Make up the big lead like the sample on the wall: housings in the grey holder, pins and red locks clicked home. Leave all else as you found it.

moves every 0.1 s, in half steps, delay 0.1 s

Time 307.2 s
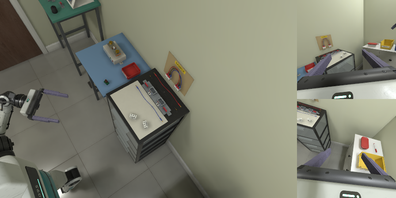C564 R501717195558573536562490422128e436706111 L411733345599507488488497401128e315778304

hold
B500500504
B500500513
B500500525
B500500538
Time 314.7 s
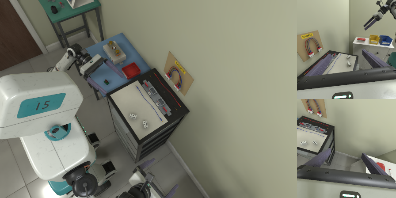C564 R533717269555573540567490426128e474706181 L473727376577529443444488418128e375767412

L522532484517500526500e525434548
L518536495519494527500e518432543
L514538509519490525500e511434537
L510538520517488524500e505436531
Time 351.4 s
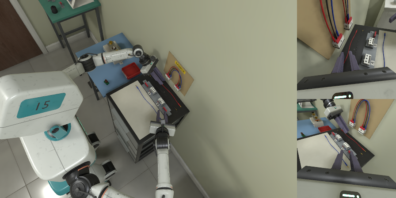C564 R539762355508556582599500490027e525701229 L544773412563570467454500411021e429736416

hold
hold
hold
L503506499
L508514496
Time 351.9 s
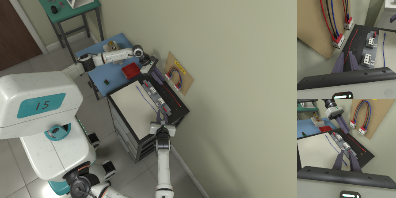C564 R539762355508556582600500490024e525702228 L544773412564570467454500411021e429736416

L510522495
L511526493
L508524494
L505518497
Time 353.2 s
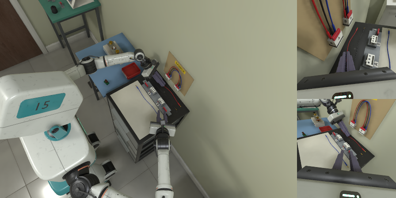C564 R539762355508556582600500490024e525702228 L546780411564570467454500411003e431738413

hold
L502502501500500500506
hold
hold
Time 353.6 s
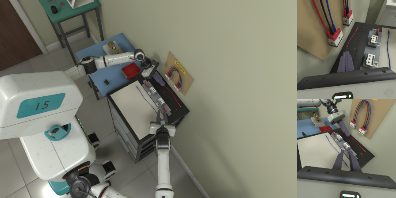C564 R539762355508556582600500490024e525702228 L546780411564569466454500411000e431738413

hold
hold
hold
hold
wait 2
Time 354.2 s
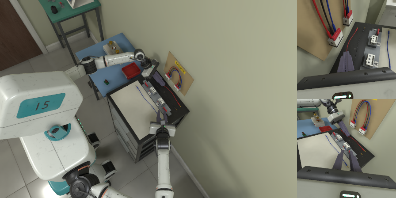C564 R539762355508556582600500490024e525702228 L546780411564569466454500411003e431738413

hold
hold
L497494503
L492484506
L484468510
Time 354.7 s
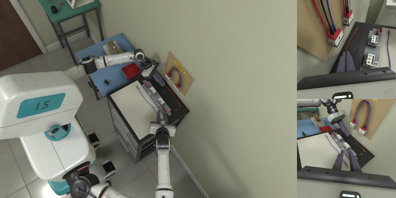C564 R539762355508556582600500490024e525702228 L546780411564570467454500411003e431738414

L477454514
L471440512499502497500
L467428511499504497500
L465418506497508497500
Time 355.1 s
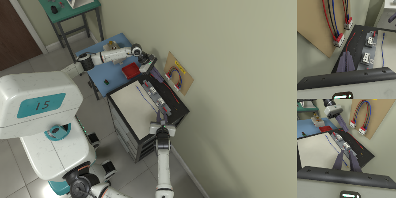C564 R539762355508556582600500490024e525702228 L542770414564569466453500411003e426736418

L466410500494510494500
L465408497494512492500
L463404492495514490500
L463404490495514490500
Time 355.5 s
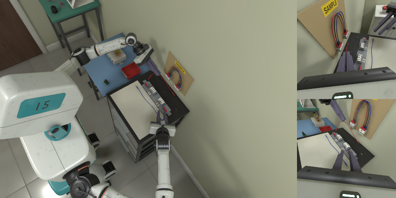C564 R539762355508556582600500490024e525702228 L534751414565565460448500415003e421730423

L462408488494514492500
L459420478494516494500
L453434468494518494500
L448452452495520494500
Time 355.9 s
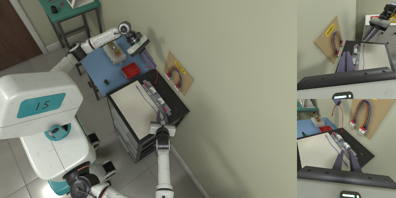C564 R539762355508556582600500490024e525702228 L525731411564559450439500421003e417724425

L445472436499522497500
L442490425498522499500
L441504422499518502500
L448516427501512503500
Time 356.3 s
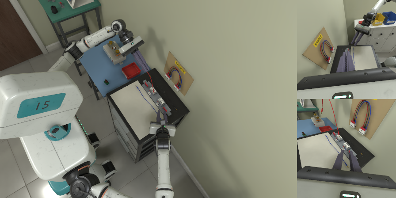C564 R539762355508556582600500490024e525702228 L513724398557556440427501431003e412726427

L458524434503508505500
L471534447508506509500
L486542460513502512500
L496544473517500514500
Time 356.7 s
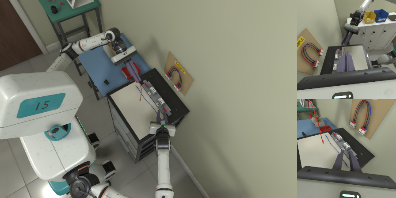C564 R539762355508556582600500490024e525702228 L503729384551560439423500436003e406729429

L503540484517502514500
L505530491513502512500
L504518495508500509500
L501508498
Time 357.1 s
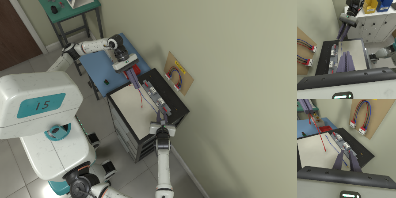C564 R539762355508556582600500490024e525702228 L503737380544572446423500437003e410727428

hold
hold
hold
hold
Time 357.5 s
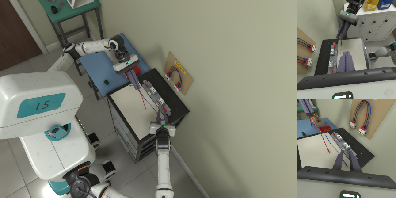C564 R539762355508556582600500490024e525702228 L503738379543573447423500437003e411727428

hold
hold
hold
hold
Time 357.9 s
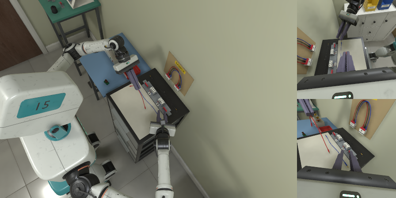C564 R539762355508556582600500490024e525702228 L503738379543573447423500437003e411727428

R485506501499500497500e502506501
R467512506498502493500e504522499
R448518511495502488500e509544505
R437520514493504483500e512552521
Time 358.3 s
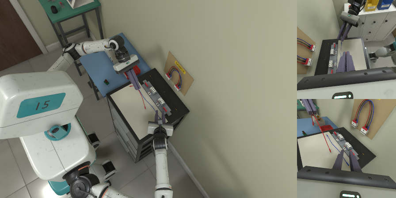C564 R536763356509557582600499490024e526704229 L503738379543573447423500437003e411727428

R430522516494506479500e514544540
R422522519495506477500
R431516518495504482500
R450512511497504489500
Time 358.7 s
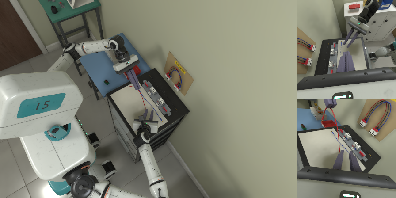C564 R522768359519559579598485487024e529714237 L503738379543573447423500437003e411727428

R473508504498502493500
R491504501 L501500498
hold
hold
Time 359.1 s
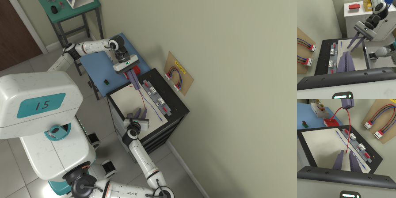C564 R513770361526558577596476486024e530717244 L503738379543573447423500437003e411727428

R500502500500500500497
R503504503502500501500
R504508508505500504500
R508512515507500504500
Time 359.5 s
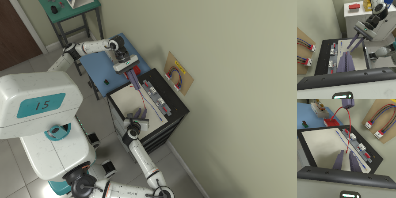C564 R513770361526558577596476486020e530717244 L503738379543573447423500437003e411727428

R510518520507500504500
R508518521505500504500
R508516521
R505512518502500501500
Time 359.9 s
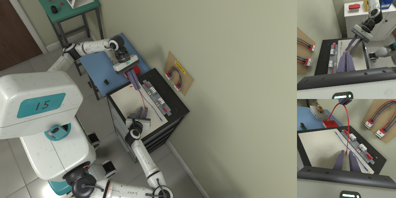C564 R515774365524555580597480484021e530722245 L503738379543573447423500437003e411727428

R502508513
R503504505
hold
R500500500
